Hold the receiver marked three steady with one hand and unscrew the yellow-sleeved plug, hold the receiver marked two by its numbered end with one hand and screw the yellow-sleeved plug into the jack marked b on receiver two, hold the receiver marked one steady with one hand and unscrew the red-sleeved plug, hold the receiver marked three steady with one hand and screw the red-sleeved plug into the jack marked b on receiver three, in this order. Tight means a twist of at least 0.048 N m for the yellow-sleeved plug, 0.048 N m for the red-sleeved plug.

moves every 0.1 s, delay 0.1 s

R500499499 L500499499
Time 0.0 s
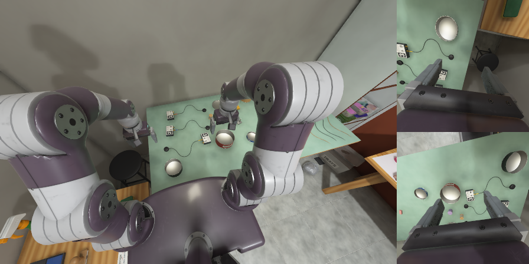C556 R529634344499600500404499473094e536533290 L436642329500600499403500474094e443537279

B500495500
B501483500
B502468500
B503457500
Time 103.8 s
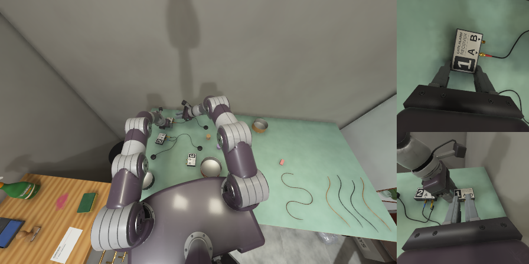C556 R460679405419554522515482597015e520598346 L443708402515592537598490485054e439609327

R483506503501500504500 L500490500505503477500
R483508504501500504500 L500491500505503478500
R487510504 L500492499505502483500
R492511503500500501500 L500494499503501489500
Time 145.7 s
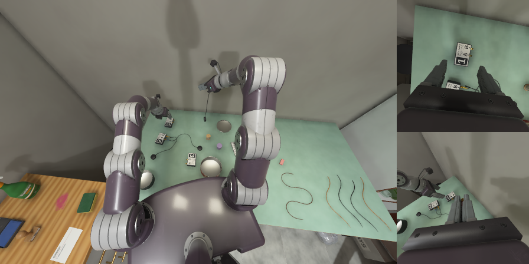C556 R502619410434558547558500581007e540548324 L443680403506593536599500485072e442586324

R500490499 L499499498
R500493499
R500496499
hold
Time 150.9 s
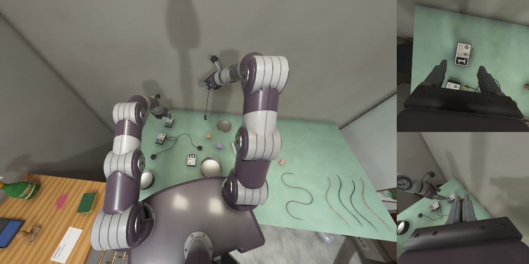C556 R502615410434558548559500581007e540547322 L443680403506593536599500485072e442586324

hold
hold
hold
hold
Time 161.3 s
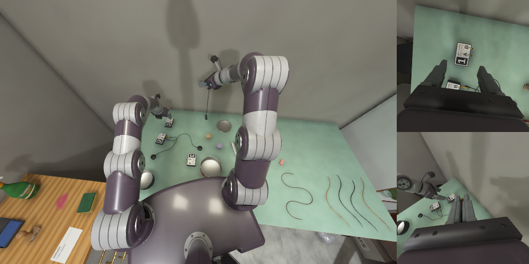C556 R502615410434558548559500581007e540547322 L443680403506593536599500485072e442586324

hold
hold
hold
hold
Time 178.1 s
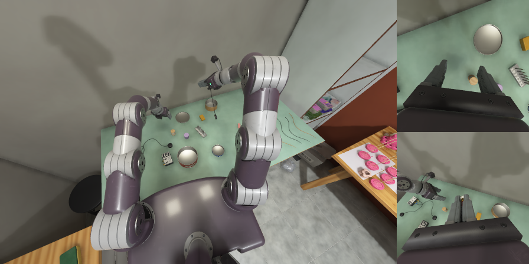C556 R502615410434557549559500581007e540547322 L443680403506593536599500485072e442586324

B499501493
B499501492
B499501492
B498501492
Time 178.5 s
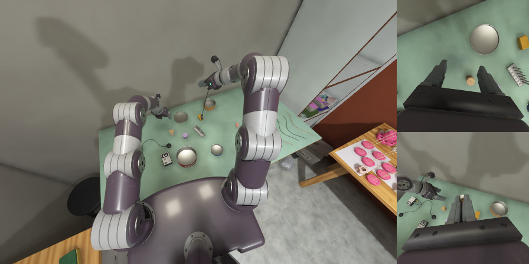C556 R502615410434557549559500581007e540547322 L443680403506593536599500485072e442586324

B498501492
B499501492
B499502491
B498502491
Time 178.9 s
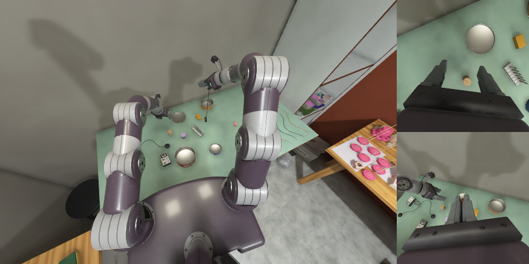C556 R502615410434557549559500581007e540547322 L443680403506593536599500485072e442586325

B498501492
B498501492
B499501491
B499501491
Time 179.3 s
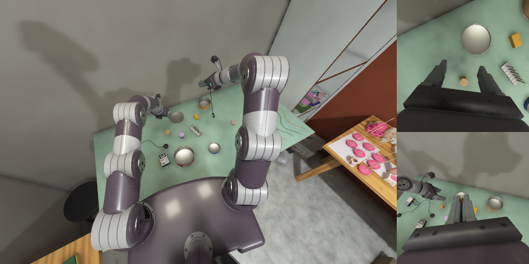C556 R502615410434557549559500581007e540547322 L443680403506593536599500485072e442586324

B498501491
B498501491
B499501492
B499501492
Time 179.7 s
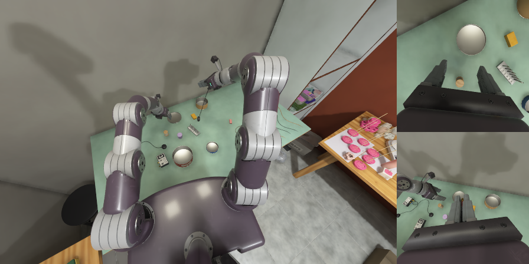C556 R502615410434557549559500581007e540547322 L443680403506593536599500485072e442586324

B498501492
B498501492
B499501493
B499501493
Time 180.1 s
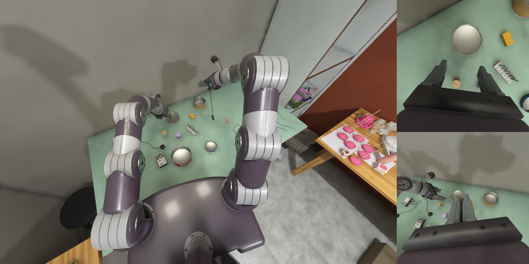C556 R502615410434557549559500581007e540547322 L443680403506593536599500485072e442586324

B499501494
B499501494
B499501494
B499501495
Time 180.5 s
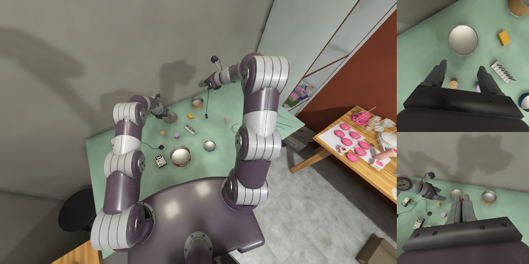C556 R502615410434557549559500581007e540547322 L443680403506593536599500485072e442586324

B499501495
B499500496
B499500496
B499501497
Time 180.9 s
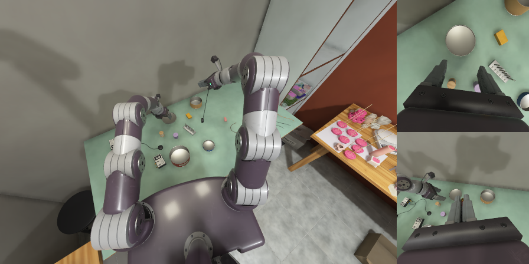C556 R502615410434557549559500581007e540547322 L443680403506593536599500485072e442586324

B500501498
B500500498
hold
hold
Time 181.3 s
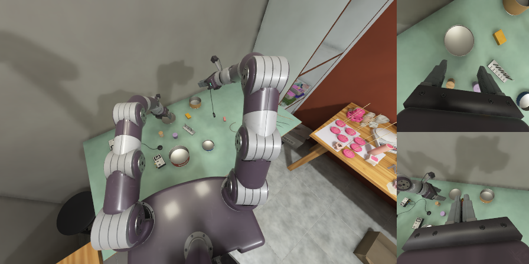C556 R502615410434557549559500581007e540547322 L443680403506593536599500485072e442586324

B499500497
B497502486
B495505469
B492507454
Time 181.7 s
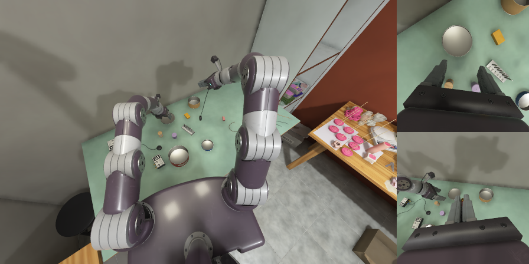C556 R502615410434557549559500581007e540547321 L443680402506593536599500485072e442586324

B490508446
B491507449
B493506458
B496503474
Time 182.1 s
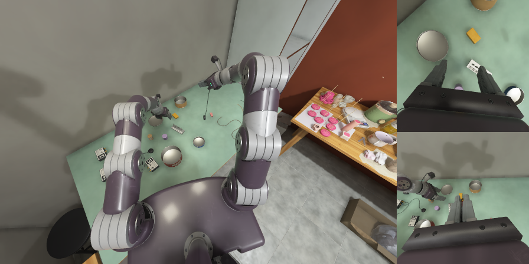C556 R502615410434557549559500581007e540547322 L443680403505593536599500485072e442585325

hold
hold
hold
hold
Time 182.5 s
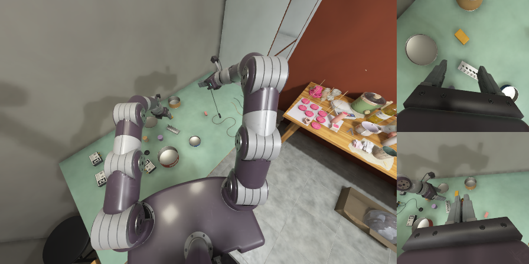C556 R502615410434557548559500581007e540547322 L443680403505593536599500485072e442586324

hold
hold
hold
hold
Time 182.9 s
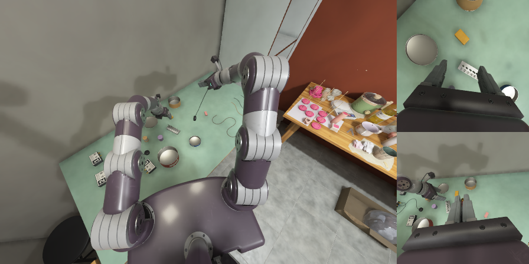C556 R502615410434557549559500581007e540547322 L443680403506593536599500485072e442585325

hold
hold
hold
hold
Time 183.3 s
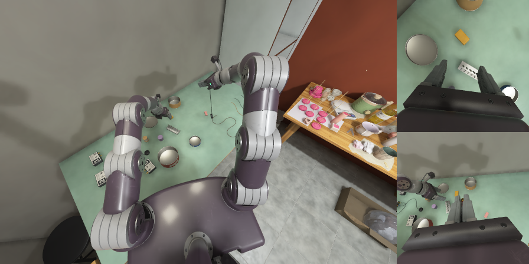C556 R502615410434557549559500581007e540547322 L443680403506593536599500485072e442586324

hold
hold
hold
hold
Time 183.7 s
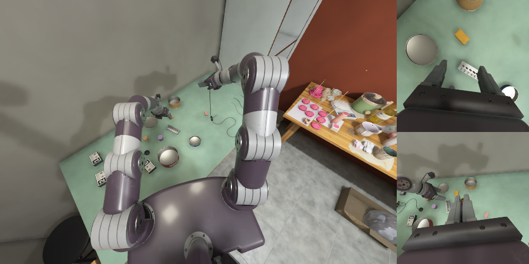C556 R502615410434557549559500581007e540547322 L443680403506593536599500485072e442586324

hold
hold
hold
hold
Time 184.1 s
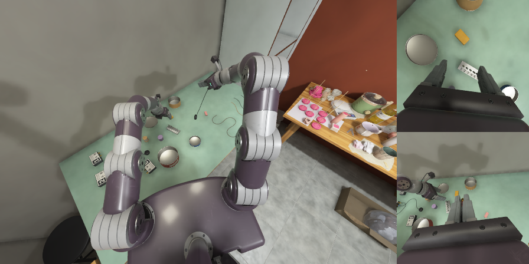C556 R502615410434557549559500581007e540547322 L443680403506593536599500485072e442586324

hold
hold
hold
hold
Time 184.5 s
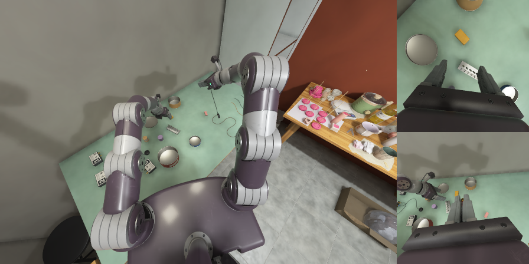C556 R502615410434557549559500581007e540547322 L443680403506593536599500485072e442586324

hold
hold
hold
hold
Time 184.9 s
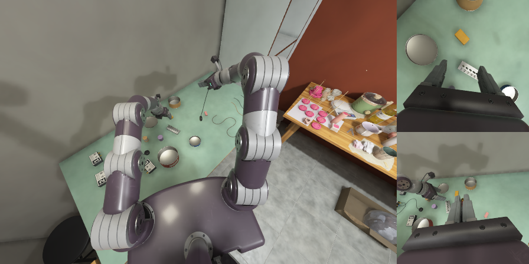C556 R502615410434557549559500581007e540547322 L443680403506593536599500485072e442586324

hold
hold
hold
hold
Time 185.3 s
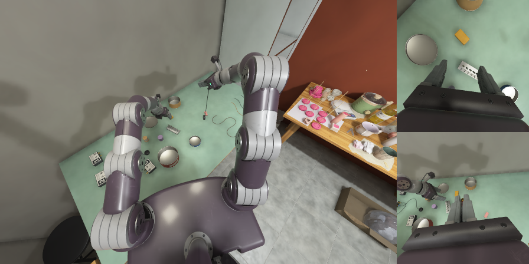C556 R502615410434557549559500581007e540547322 L443680403506593536599500485072e442586324

hold
hold
hold
hold
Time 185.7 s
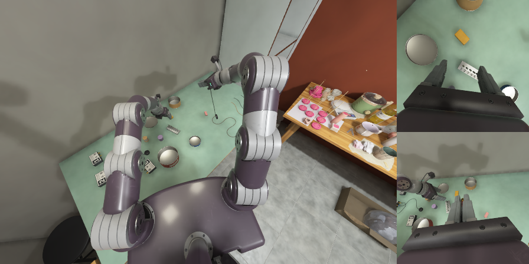C556 R502615410434557549559500581007e540547322 L443680403506593536599500485072e442586324

hold
hold
hold
hold
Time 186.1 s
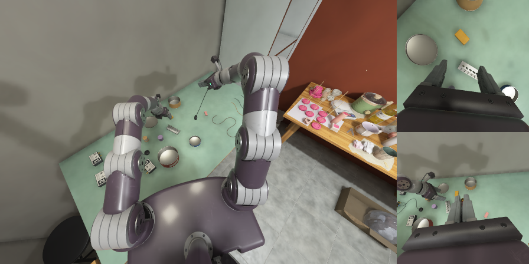C556 R502615410434557549559500581007e540547322 L443680403506593536599500485072e442586324

hold
hold
hold
hold
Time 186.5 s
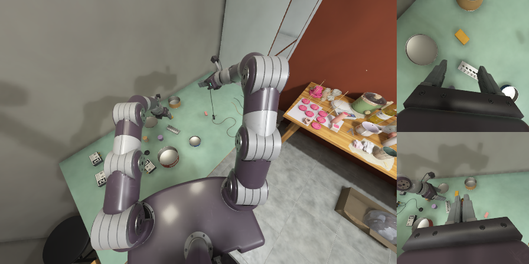C556 R502615410434557549559500581007e540547322 L443680403506593536599500485072e442586324

hold
hold
hold
hold
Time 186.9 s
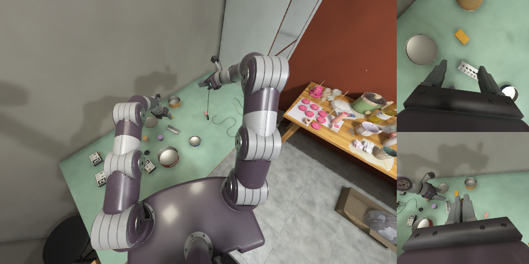C556 R502615410434557549559500581007e540547322 L443680403506593536599500485072e442586324

hold
hold
hold
hold
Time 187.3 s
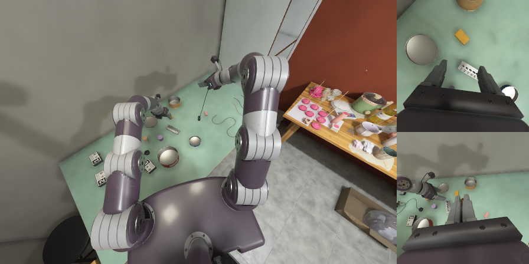C556 R502615410434557549559500581007e540547322 L443680403506593536599500485072e442586324

hold
R498499495500499499500 L498498494500504500508
R497499492500498499500 L496497490500508500500
R494499487500497498500 L495496487501510500500
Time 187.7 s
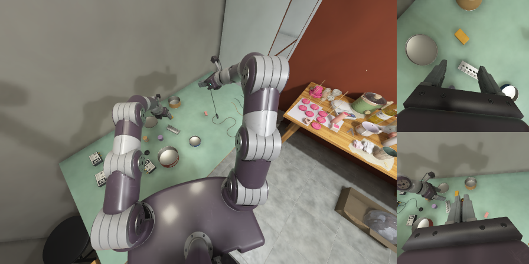C556 R502615409434558548559499581007e540547321 L442680402506593536598500483080e442585324

R492500482500496497500 L495496485500512500500
R490501477499495496500 L495496485500513499500
R488501473499493496500 L495497484500513499500
R486501468499491495500 L494496484500513500500
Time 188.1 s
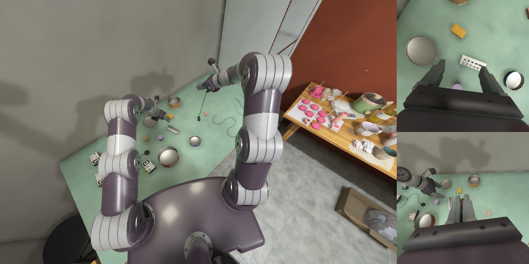C556 R499616402434560544554497584007e538544318 L441679396513593535594500466080e438580322

R484502463499490494500 L494497485500513500500
R482502458498489493500 L495497485500513500500
R480502453498488492500 L495496484500513500500
R479503450498487492500 L494496484500513500500
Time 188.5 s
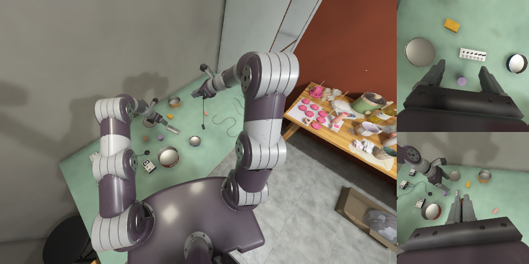C556 R492617387434567534541494591007e536539310 L438678390520593532585500448080e435577320

R479503450498487492500 L494497484499513499500
R478503449498487492500 L495497485500513499500
R478503449498486492500 L495498484500513500500
R479503449498486491500 L495498484500513500500
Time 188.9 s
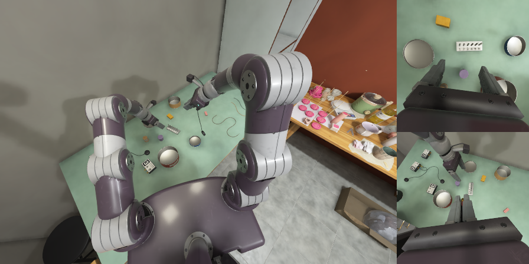C556 R483619366438575521523492597007e533535299 L436676384527592527573499432080e431574318

R480502449498486491500 L495497484500513500500
R480502450498487492500 L494498484499512500500
R480502450498487492500 L495499484499512500500
R480503450498487492500 L495500485500513500500
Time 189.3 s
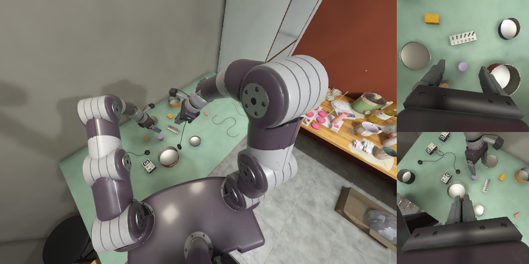C556 R474620344445583508502492600007e531532289 L433676377532592521558499419080e428573317

R480504451498487493500 L495501485500513500500
R481506454498487495500 L495501484500513500500
R483508458498488497500 L494502484500513500500
R485512462497490499500 L495502484500512499500
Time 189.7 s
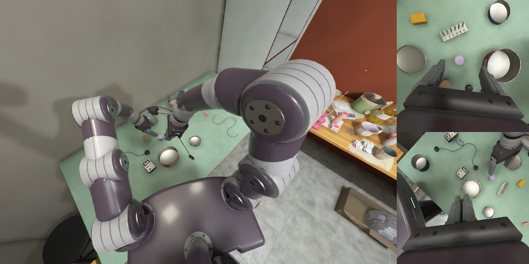C556 R465623323455589497482495598007e529531283 L431676371535592515540499409080e425572316

R487514467497492500500 L495503485500512500500
R488517472497493503500 L495503485499513500500
R490520476496494505500 L495504484499513500500
R490523480496495506500 L495505484500513500500
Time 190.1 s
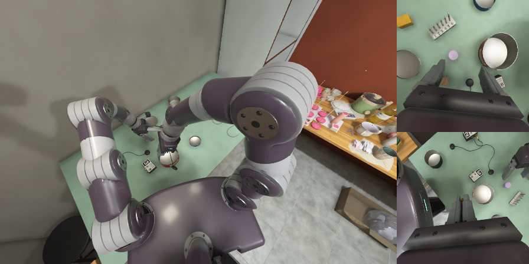C556 R459630308456589488469498595007e525532284 L428678364538592507522499402080e422573315

R490526484496496507500 L495506484500513500500
R489528489496498508500 L495506484500512500500
R488530493497500508500 L494507484500512500500
R488531498498502508500 L494507484500513500500
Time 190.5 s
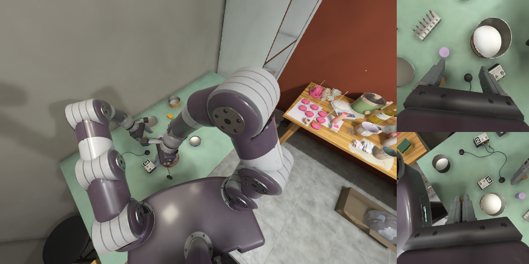C556 R454641302449583480464501593007e517537289 L426680358539592500502499400080e420575315

R487531503499504507500 L495507485500513500500
R486530508499506506500 L495508485499513500500
R485528512499508506500 L495508485499512500500
R483528517500511505500 L495508485500512500500
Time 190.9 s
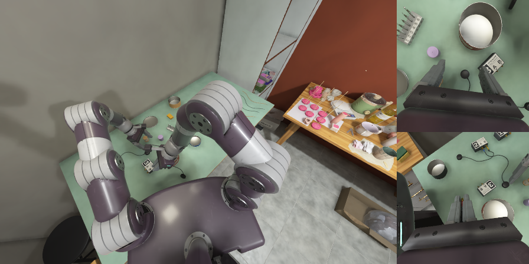C556 R448655303440578480468500595007e508549296 L423684351539592492482499402080e417577315

R482527521500513504500e480527514 L495509484500512500500
R483524524500513504500 L494509484500512500500
R485522527501514503500 L494508485500513500500
R488518528501514503500 L495508486500512501500
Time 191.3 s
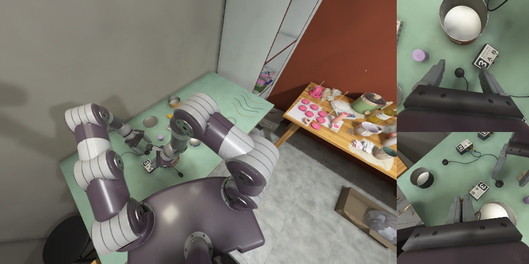C556 R440668311433574490485500599007e499561303 L420689344538591485464500407080e415580315

R490515527501514504500 L495508485500512501500
R492512524500513503500 L495508485500513500500
R494510521500511502500 L494508485500513500500
R496507517501508502500 L494508485500512500500
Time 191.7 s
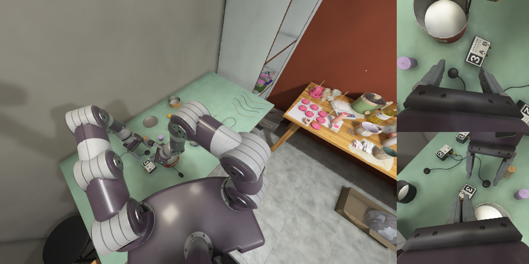C556 R434676324429571504506500600007e495571307 L417693337534591478444500417080e414582315

R497505513501506502500 L495508485500511500500
R499503508500505501500 L496506489500509501500
R500501504 L498503493500506501500
R501500502
